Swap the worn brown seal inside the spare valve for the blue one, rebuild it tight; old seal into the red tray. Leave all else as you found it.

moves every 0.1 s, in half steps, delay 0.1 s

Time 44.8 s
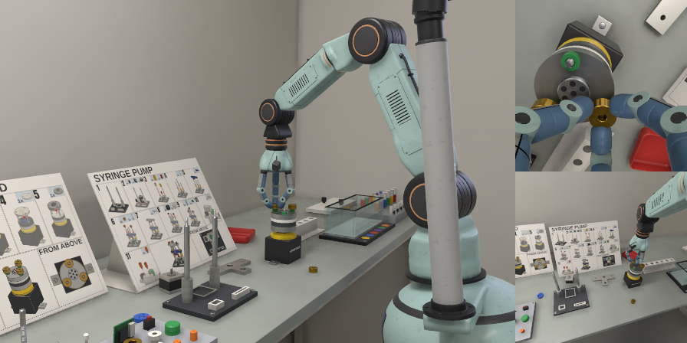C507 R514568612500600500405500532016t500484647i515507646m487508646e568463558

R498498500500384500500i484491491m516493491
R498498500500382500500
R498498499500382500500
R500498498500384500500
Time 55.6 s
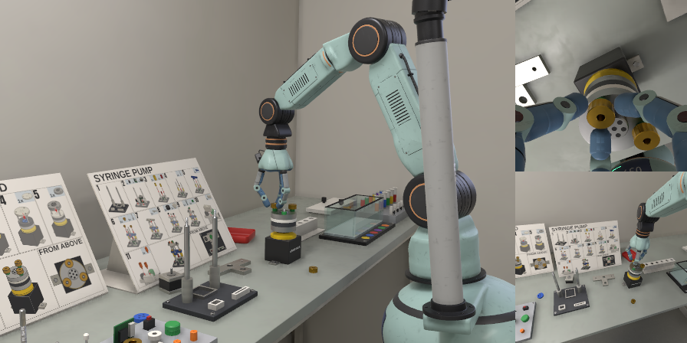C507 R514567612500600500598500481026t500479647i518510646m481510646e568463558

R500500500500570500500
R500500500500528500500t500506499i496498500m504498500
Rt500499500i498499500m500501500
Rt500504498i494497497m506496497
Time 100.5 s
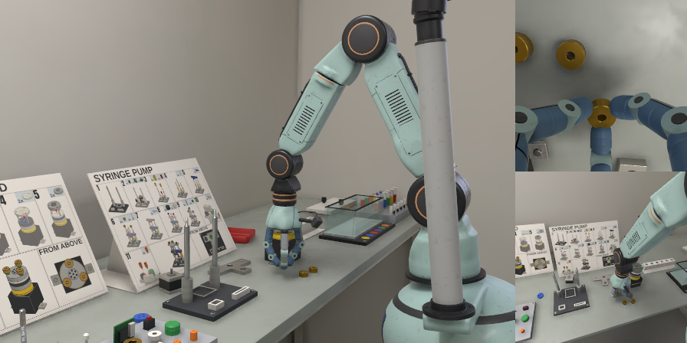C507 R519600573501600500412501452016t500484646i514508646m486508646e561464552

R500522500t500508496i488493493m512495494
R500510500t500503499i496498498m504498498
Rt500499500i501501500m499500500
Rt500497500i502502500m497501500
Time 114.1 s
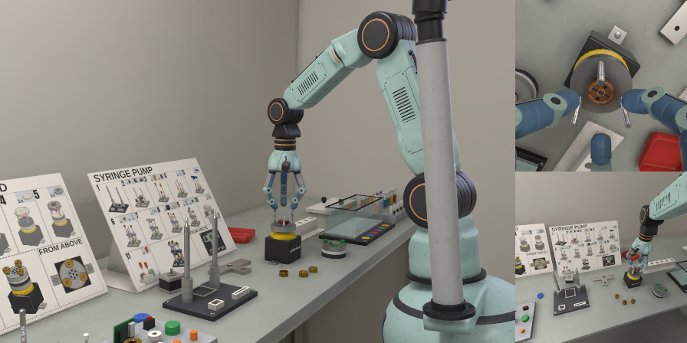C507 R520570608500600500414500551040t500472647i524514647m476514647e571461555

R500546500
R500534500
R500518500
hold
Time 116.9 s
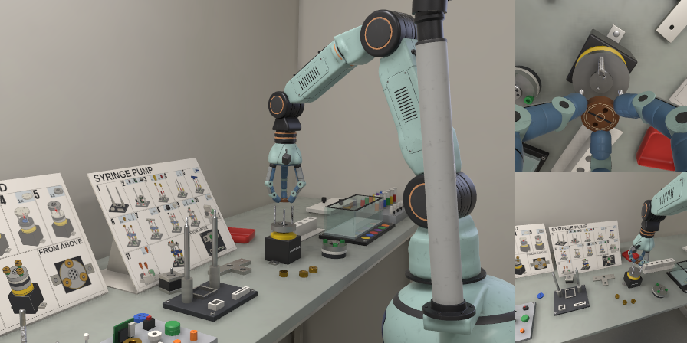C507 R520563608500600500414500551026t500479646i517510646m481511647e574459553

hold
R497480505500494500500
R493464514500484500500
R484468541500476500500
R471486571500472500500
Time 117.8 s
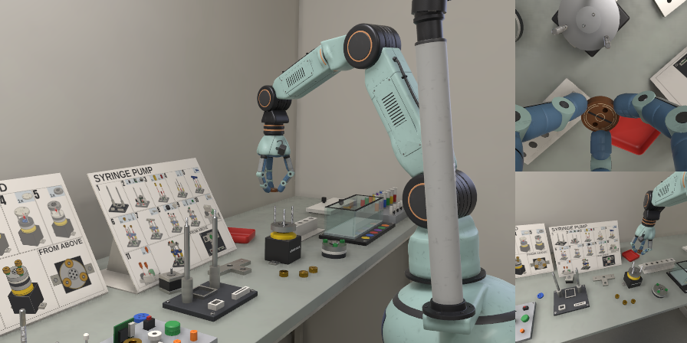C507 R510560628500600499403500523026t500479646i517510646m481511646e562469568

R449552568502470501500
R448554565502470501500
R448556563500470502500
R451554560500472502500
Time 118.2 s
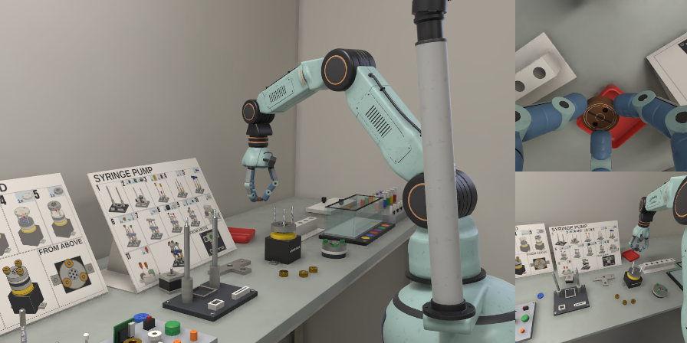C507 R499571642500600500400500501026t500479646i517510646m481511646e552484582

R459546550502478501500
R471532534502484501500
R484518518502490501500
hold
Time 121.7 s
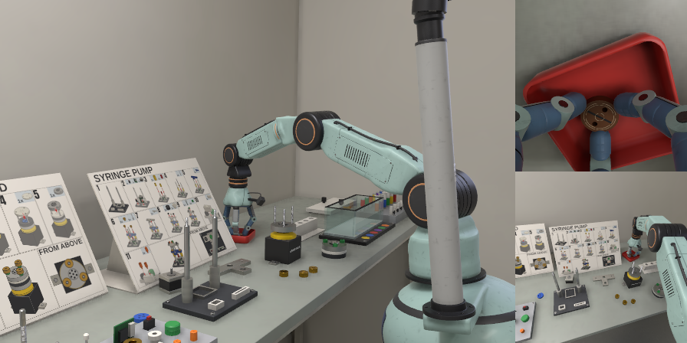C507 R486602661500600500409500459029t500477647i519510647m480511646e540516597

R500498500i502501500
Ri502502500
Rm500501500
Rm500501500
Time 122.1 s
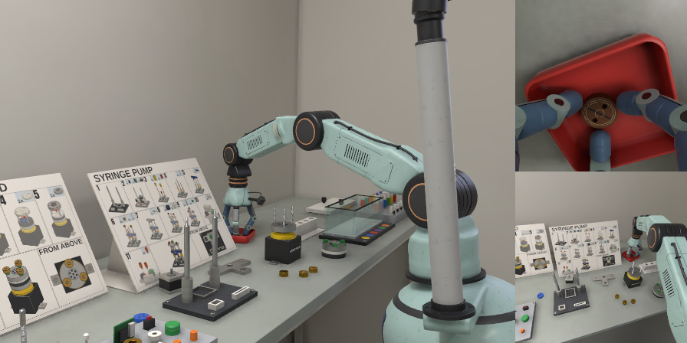C507 R486602661500600500409500458034t500474647i521513647m479512646e540515597

hold
R500496500i501500500m499501500
R500478500
R500458500
R501438498
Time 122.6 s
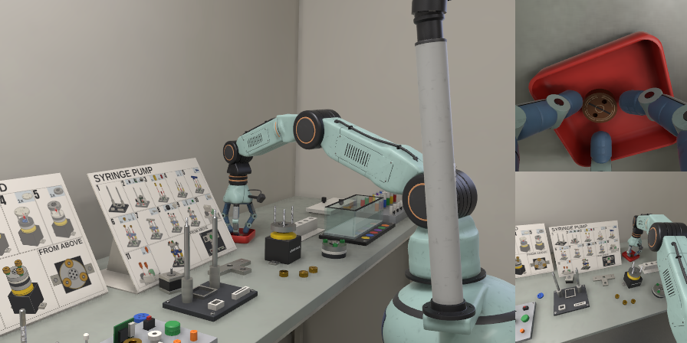C507 R486597661500600500409500458035t500474647i522513647m478513646e541513597

R503424495
R511412485
R521412470
R535420452
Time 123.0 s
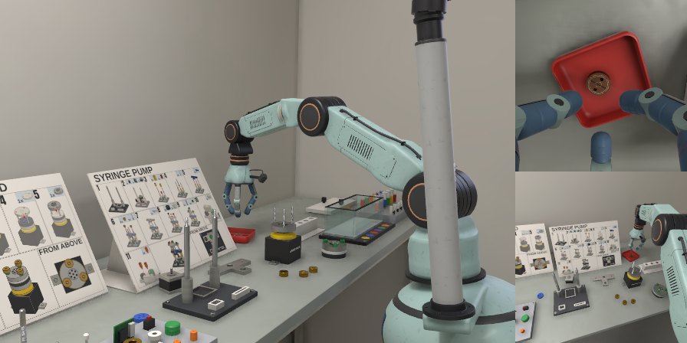C507 R488579658500600501409500458035t500474647i522513647m478513646e544501592

R544432437
R548440430
R550444430
R552446429
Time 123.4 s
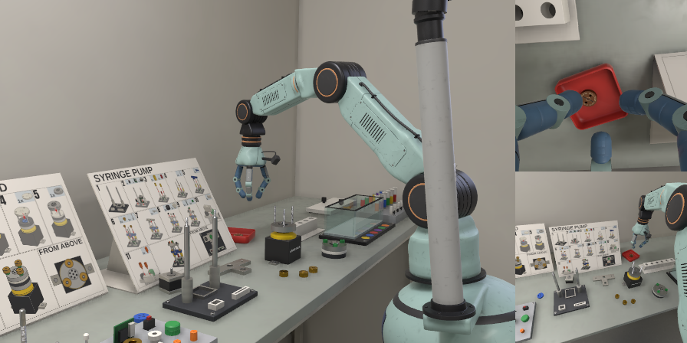C507 R499565644499600501409500458035t500474647i522513647m478513646e554480579

R551448432
R541456442
R529468460
R515484480
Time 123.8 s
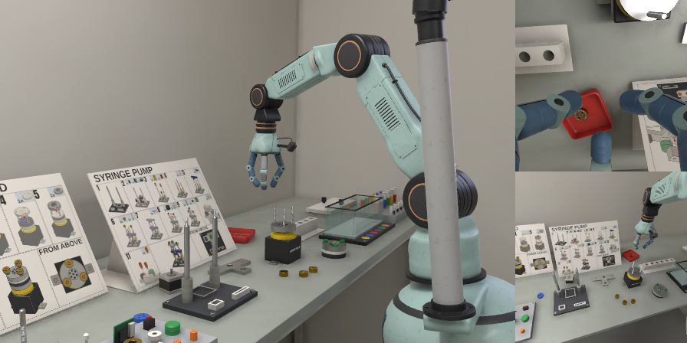C507 R508556631500600501409500458035t500474647i522513647m478513646e563468568

hold
hold
hold
hold
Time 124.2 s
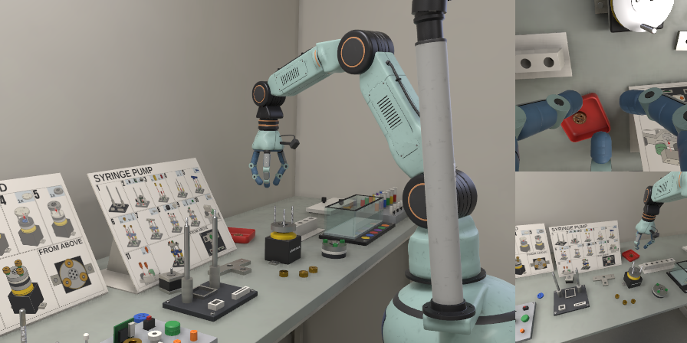C507 R509555631500600500409500458035t500474647i522513647m478513646e564468567

hold
Rt500497501i502502501m498501501
Rt500484504i514508504m486508504
Rt500468504i531518504m469518504
Rt500455500i542524500m458524500
Rt500460496i536520496m465520496
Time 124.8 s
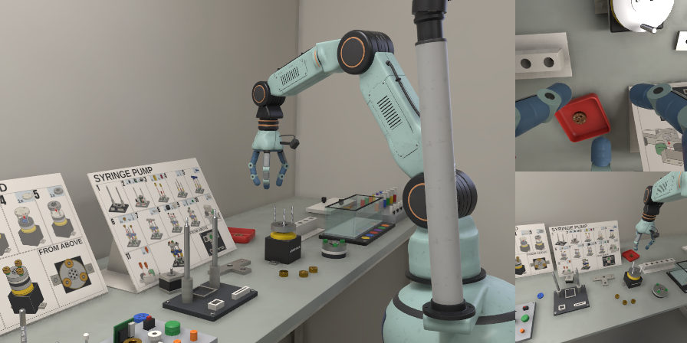C507 R509555631500600500409500458082t500451651i542525652m457525651e564468567

Rt500475495i521512495m479512495
Rt500489497
hold
hold
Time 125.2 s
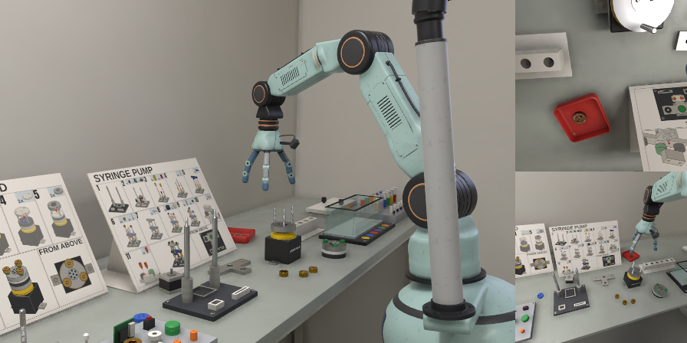C507 R509555631500600500409500458142t500418647i570540647m430540647e564468567

Rt500501500
R495498489t500514500i490495500m510494500
R489492466500502500500t500513500
R480486439500504500500t500511499i491495499m509495499
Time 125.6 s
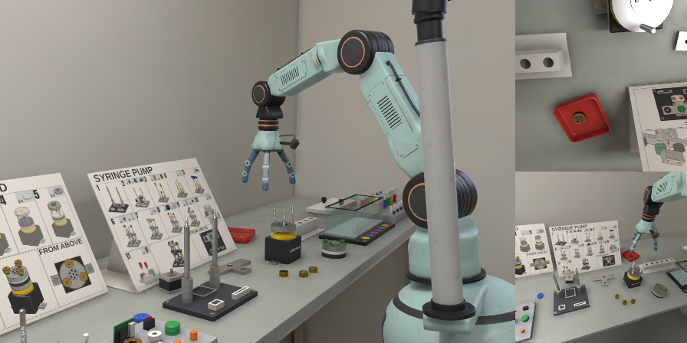C507 R508555629500600500409500459133t500425647i565538648m435537647e564467565

R473482416500506500500t500506499i492495499m509495499
R468480405498506500500t500506500i491495500m510494500
R467480403498506500500t500505500i490494500m511494500
R467480401498508500500t500506500i490494500m511494500
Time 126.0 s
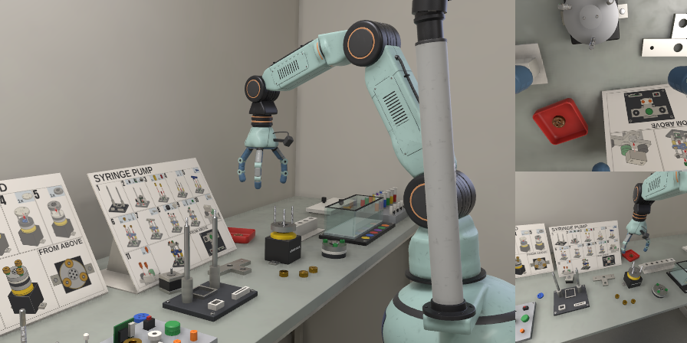C507 R502551610500600500407500463109t500435647i554531647m447530647e567463555

R467480401498508500500t500507500i490494500m510494500
R467480401498506500500t500508500i490494500m511494499
R465480402498506500500t500508500i490494497m510494495
R463482404498508500500t500509500i490494493m510494491
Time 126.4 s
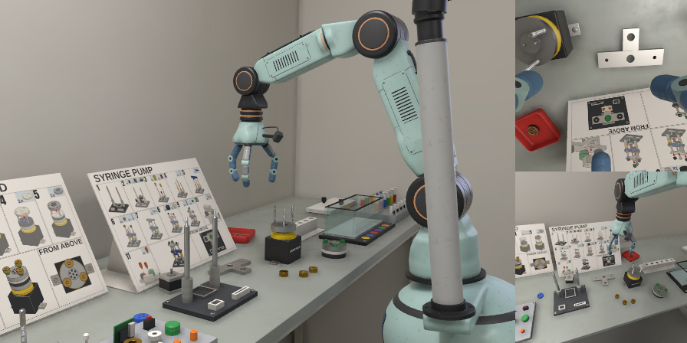C507 R495547589500600501405500468084t500444647i542524647m460523646e569460548

R462482405498508500500t500509500i490494489m512493488
R459484403498506500500t500510498i489494489m509495491
R455488404498506500500t500512492i496498494m504498495
R453490405498508500500t500512489i497498496m502499498
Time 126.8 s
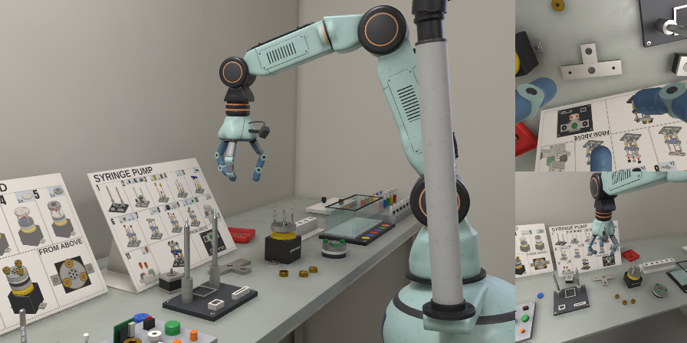C507 R486543567500600501404500473055t500456645i528516635m473516634e567460543

R452492409498508500500t500512489i498499499
R448494410498506500500t500508497i499499499m503498499
R444496409498506500500t500501502i495497497m507496497
R440496410498508500500t500497502i499499500m501500500
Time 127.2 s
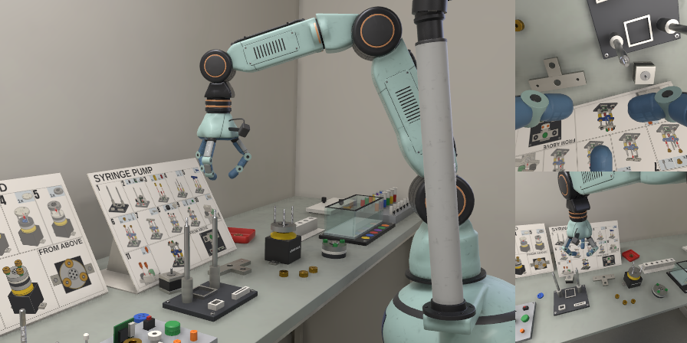C507 R476541547500600501402500478043t500470635i526515633m475514632e559462539

R441498412498508500500t500500496m498501501
R441500414498506500500t500503495
R441502414498506500500t500502498i496498499m502498499
R439502414498506500500t500502499i500501500m499500500
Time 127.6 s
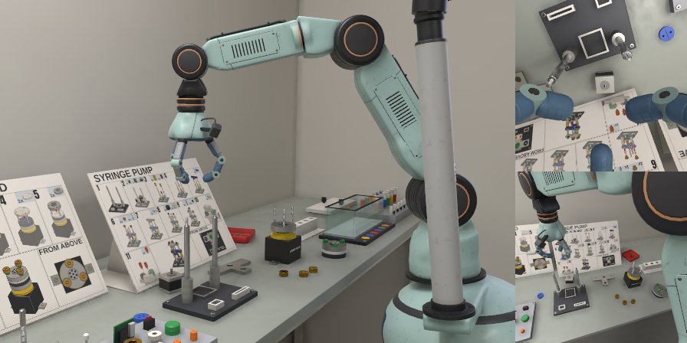C507 R463541527501600500401501484042t500470633i525514633m475514632e547469533

R439500412500506502500t500503498i496498498m504498498
R442510416500508502500t500501500i502501501m498501501
R445528421498508500500
R455556435498508500500t500499501i503501501
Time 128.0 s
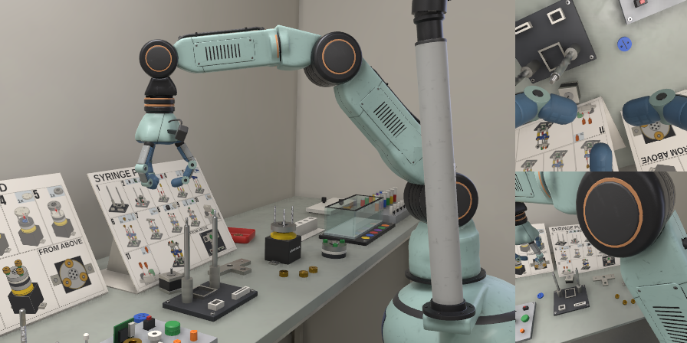C507 R450542508501600501401501490039t500472632i523513632m477513632e533481523

R472584462499508502500
R487598483499508502500
R497602497499508502500
R500604500500508500500
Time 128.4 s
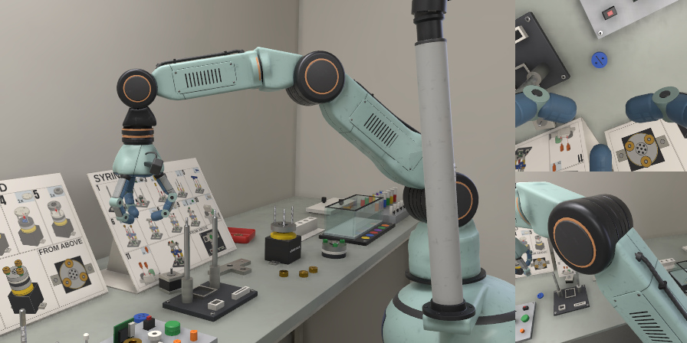C507 R445561500500600500400500496042t500471633i525514633m475514633e528487521

R500608502500508500500
R500594500
R502574500500504502500
R500546500
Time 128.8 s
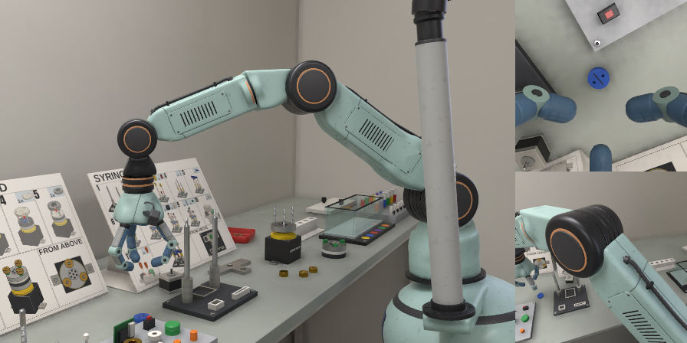C507 R445582501501600500400501500042t500471633i525514633m475514633e524492520

R500520500
hold
hold
hold
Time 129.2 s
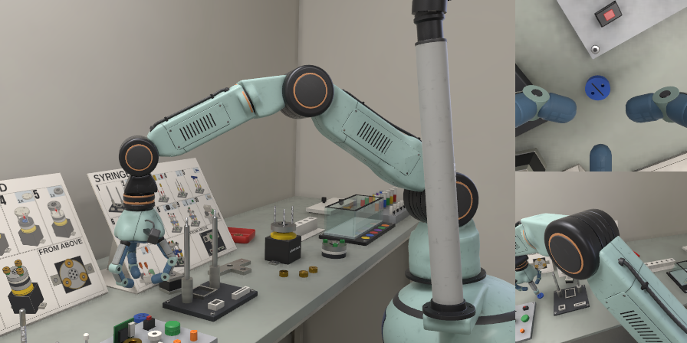C507 R445586501500600500400500501042t500471633i525514633m475514633e524492520

hold
R499514504498514500500
R500532508498528499500
R499548511500540498500
R499556511500546500500
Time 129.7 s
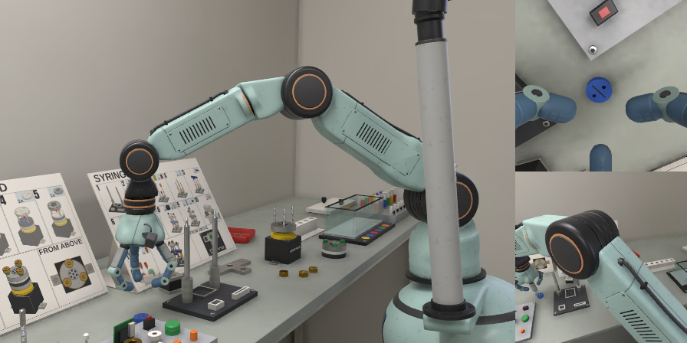C507 R445591502501600499401501516042t500471633i525514633m475514633e522495520

R500552508500534500500
R499544504500516500500
R499540502500506502500
R500538500
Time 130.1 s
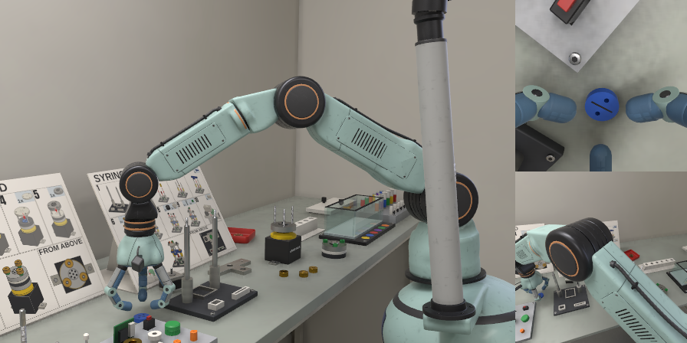C507 R444602503501600500407501536042t500471633i525514633m475514633e519499521

R502522500
R500506500
hold
hold
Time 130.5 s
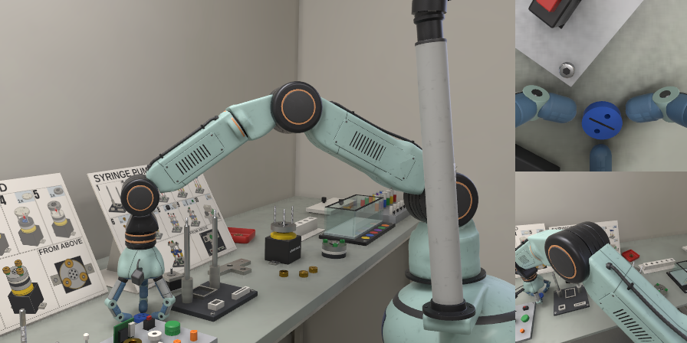C507 R445606503500600500407500536042t500471633i525514633m475514633e519500520

hold
R500502498
R500506500
R500508500
R500510500
R500510500
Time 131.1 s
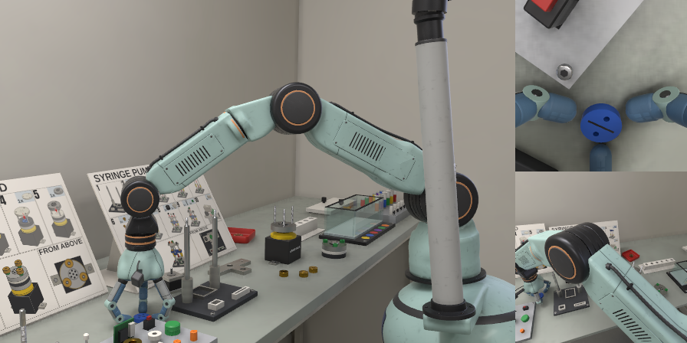C507 R444607503500600500407500536042t500471633i525514633m475514633e518501520

R500500500
hold
R500500500
hold
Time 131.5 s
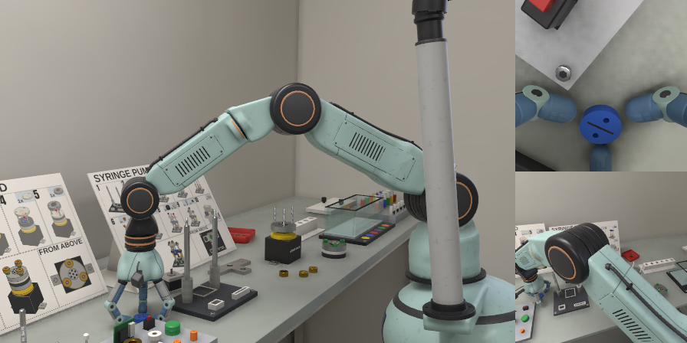C507 R445607503500600500407500536042t500471633i525514633m475514633e518501520

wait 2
Rt500506500i495498500m505498500
hold
Rt500505500
Rt500503500i496497500m504497500
Rt500502500i496497500m504497500
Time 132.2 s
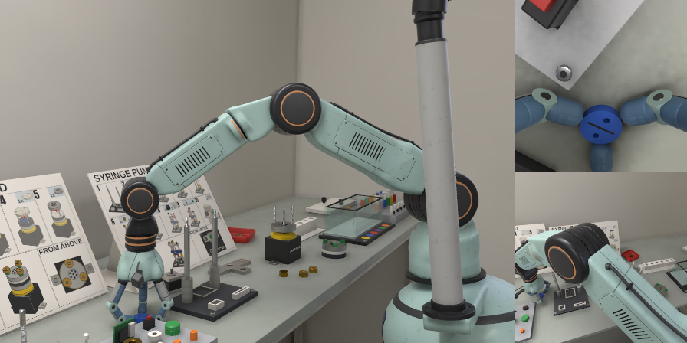C507 R445607503500600500407500536031t500477633i520512633m480512633e518501520

Rt500503500i496497500m504497500
Rt500499499i499500499m501499499
R500502500t500501498i496498497m504498497
Rt500503497i493497496m506497496
Rt500505498i493496496m507496496
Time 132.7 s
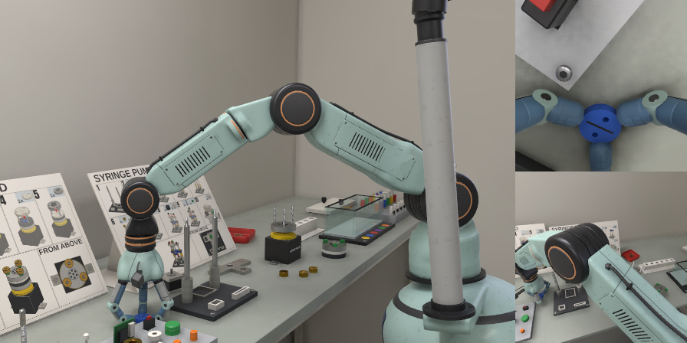C507 R444607503500600500407500536027t500477632i518510632m481510632e518501520

R500502500
Ri494497497
hold
R500502500
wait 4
R500494500
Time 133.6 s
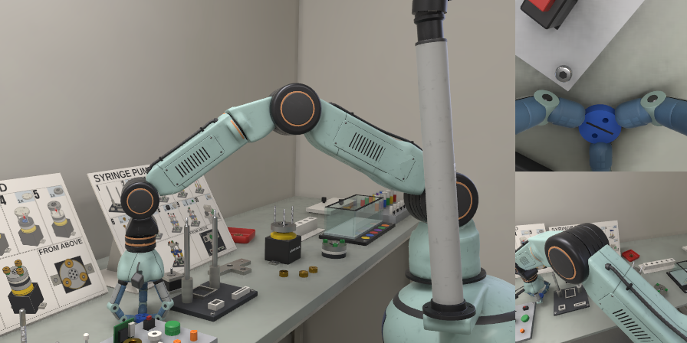C507 R445607503500600500407500536026t500478632i518510632m482510632e518501520

R500482500
R500468500
R500460500
R500458500
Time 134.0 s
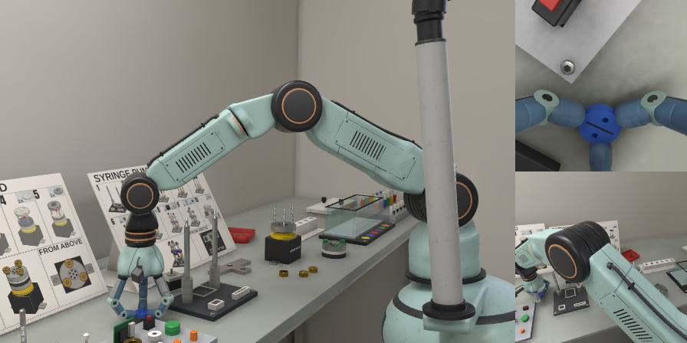C507 R445603503500600500407500536026t500478632i518510632m482510632e520498521

R500464500
R500480500
hold
R500500500
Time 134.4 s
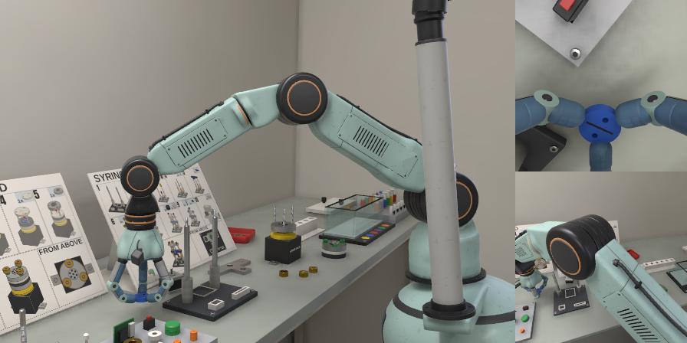C507 R445597503500600500407500536026t500478632i518510632m482510632e521496521

hold
R500496500
R500478500
R500452500
R500424498
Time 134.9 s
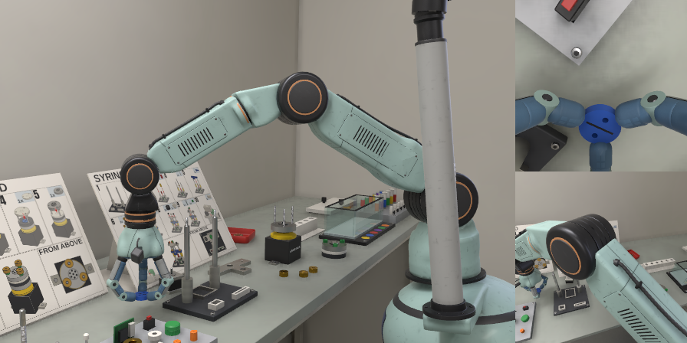C507 R445593503500600500407500536026t500478632i518510632m482510632e523494521

R500404498501502498500
R501396498501504498500
R501398498
R499396496500502500500
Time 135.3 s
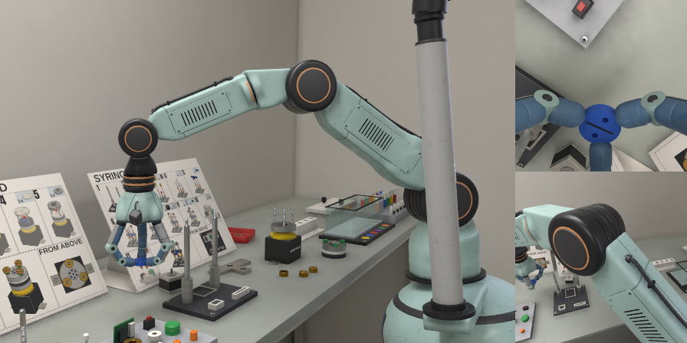C507 R445572503500600500407500538026t500478632i518510632m482510632e527488521

R500396498500504500500
R508400508
R518406522500502500500
R535432547500504500500
